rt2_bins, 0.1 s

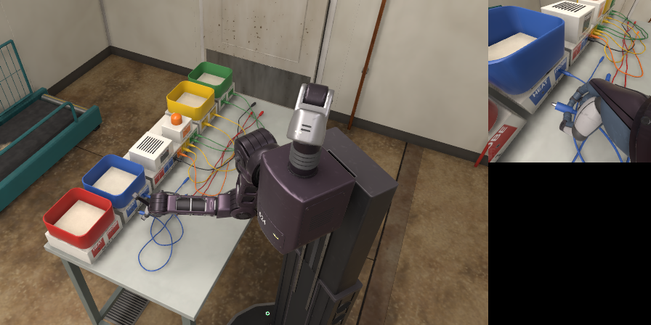R 316 -472 57, 52 -21 -83, -70 -66 -27, 2, tips 15 28 90, 16 47 91, 5 38 53, -9 36 47, -18 35 43. Base. Camera 511 497 1262, -37 -61 -70, -87 49 4

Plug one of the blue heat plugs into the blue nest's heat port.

0 130 122 122 129 130 123 255 128 128 128 128 128 128 128 128 128 128 128 128 128 128 128 128 128 128
